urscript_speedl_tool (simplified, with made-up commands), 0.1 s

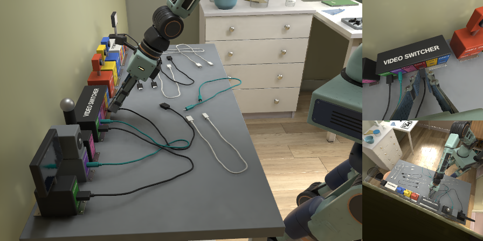R -199 463 874, -57 82 -2, -3 1 100, 18. Base. Camera 1313, -1 51 86, 100 2 0

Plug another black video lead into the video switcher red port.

speedl(in_tool([0.023, -0.003, 0.017, 0.00, 0.00, 0.00]), a=5)
rq_move(255)
set_base([0.000, 0.000, 0.00])
